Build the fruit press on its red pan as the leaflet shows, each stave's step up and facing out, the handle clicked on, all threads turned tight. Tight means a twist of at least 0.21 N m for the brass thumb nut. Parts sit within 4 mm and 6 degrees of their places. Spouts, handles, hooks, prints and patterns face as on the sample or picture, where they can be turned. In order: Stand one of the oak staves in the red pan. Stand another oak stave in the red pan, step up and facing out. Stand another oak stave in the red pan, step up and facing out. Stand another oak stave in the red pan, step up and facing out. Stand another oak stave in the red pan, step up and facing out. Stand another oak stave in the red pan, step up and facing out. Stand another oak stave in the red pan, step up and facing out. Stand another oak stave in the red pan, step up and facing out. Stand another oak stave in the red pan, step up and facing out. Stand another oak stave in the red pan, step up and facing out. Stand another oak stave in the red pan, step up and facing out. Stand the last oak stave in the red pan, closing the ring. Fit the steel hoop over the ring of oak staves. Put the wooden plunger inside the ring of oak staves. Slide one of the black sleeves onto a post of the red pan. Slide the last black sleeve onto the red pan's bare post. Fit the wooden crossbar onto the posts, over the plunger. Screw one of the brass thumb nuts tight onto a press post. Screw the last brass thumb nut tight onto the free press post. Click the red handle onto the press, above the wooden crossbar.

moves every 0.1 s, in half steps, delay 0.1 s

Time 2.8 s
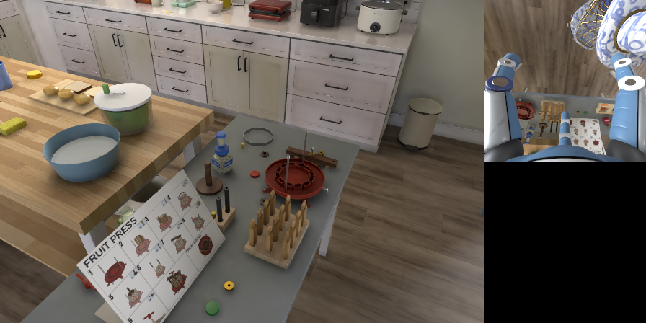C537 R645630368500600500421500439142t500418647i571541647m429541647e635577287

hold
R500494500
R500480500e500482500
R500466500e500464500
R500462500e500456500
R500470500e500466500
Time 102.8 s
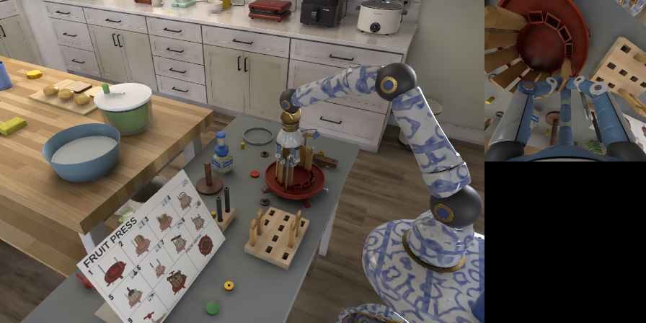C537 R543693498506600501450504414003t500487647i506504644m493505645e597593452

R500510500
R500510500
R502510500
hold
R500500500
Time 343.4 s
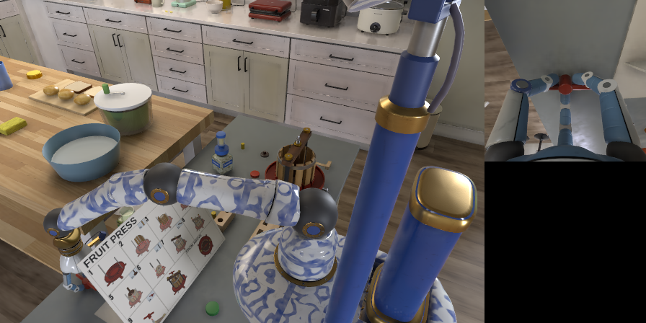C537 R384727400500600500545500411025t500480647i518510647m483510647e457628397

Rt500505500i495497500m500500499
Rt500499500i494497500m500500499
Ri494497499
Rt500505498i494497497m508495497
Rt500512495i488494492m515492493
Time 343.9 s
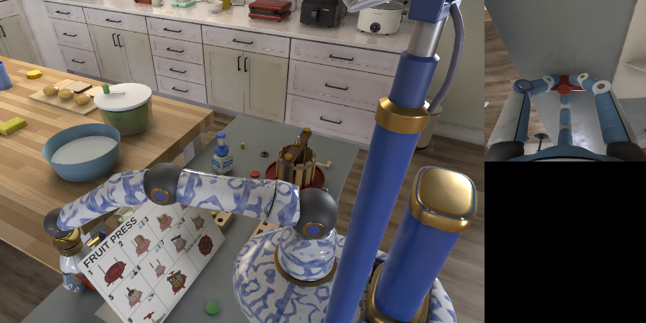C537 R384727400500600500545500411020t500481647i513507648m482510647e457628397

Rt500517492i482490488m521488489
Rt500516492i481490488m521487488
Ri482490489
Ri482491489
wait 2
R500474500
R500446500
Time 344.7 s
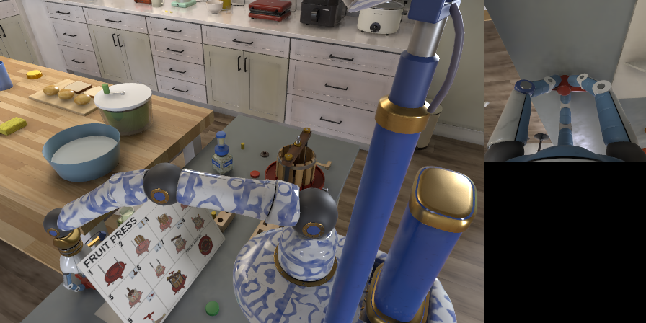C537 R384727400500600500545500411016t500484646i512506646m484510647e457628397

R502414500
R502394502
R506380508
R513378517500502498500
R527396546500510498500
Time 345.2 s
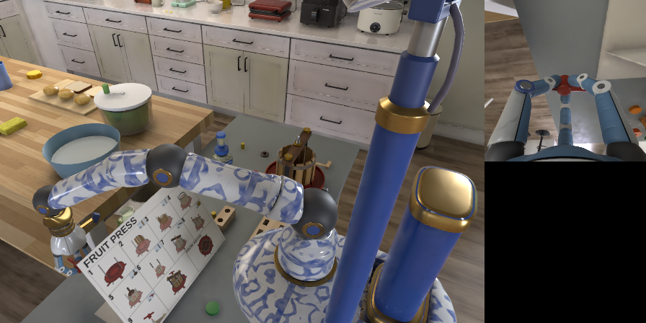C537 R384705401499600500545501410016t500484646i512506646m484510647e461613397

R543422575500518498500
R556450599500522498500
R561470608500522498500i482492490
R561482610500522500500e537462542
R561484612500524500500e534468538
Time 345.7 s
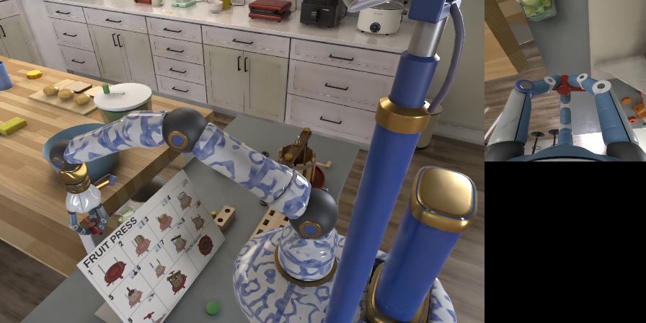C537 R395686421500600500530500405016t500484646i512506646m484510647e471596406

R561482612500524498500
R563480612500524498500
R563482612500524500500
R563482610500524500500
R561482610500524498500
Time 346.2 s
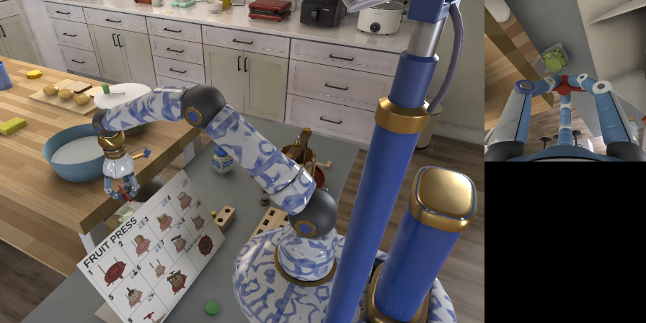C537 R412682451499600500509500400016t500484646i512507646m484510647e481589417

R561482610502524498500
R563482612502526500500
R567480610500526500500
R574480602500524500500
R584482593500526500500
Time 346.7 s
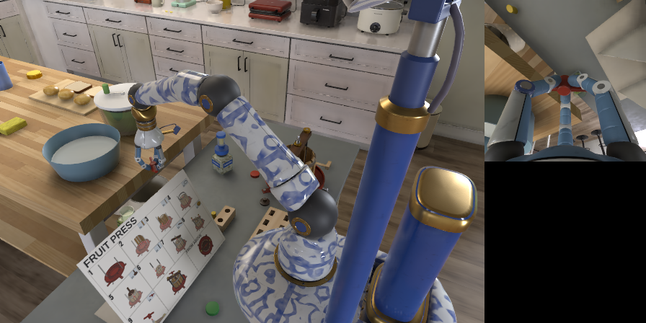C537 R429677480500600500486500401016t500484646i512507646m484510647e488590430

R597480580502526500500i483493490m521486487
R606480566502526498500e543476511
R615480547500526498500e546466501
R620480535500526500500e552462497
R624480526500524500500e556460491
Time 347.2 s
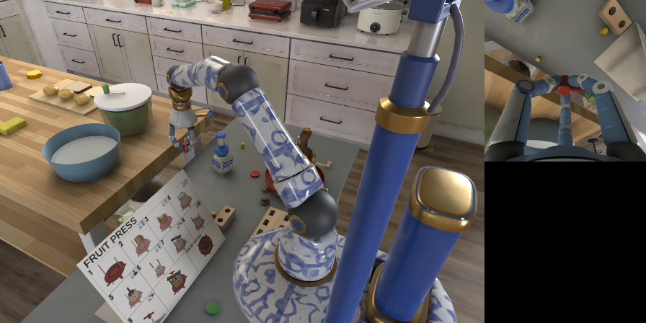C537 R455672499500600500463500407016t500484646i512507646m484510647e500585435

R626482520500524498500
R623482516500524498500
R625482516500524498500
R625480518500524500500
R625482518500524500500
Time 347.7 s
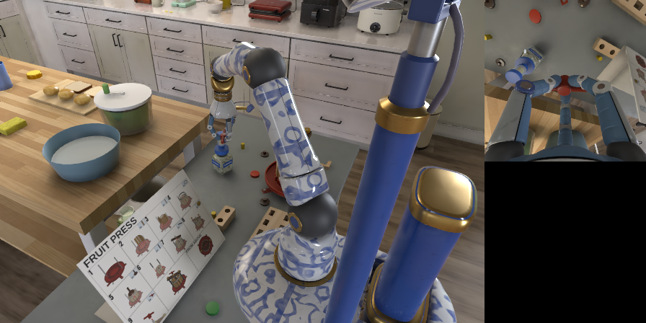C537 R488667505500600500443500418016t500484646i512507646m484510647e514575433

R625482518500524498500
R627482518500524498500
R625482518500524498500
R625482518500524498500
R619482517500524500500
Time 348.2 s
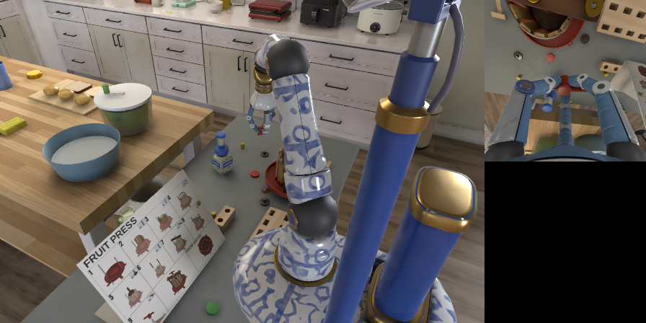C537 R522662510500600501426500433016t500484646i512507646m484510647e526572432

R613484515500522500500i483494491
R591490512500516498500
R565496508500512498500t501513494i486495493m519488489
R534510506t501511495i489497495m516490491
R512522503
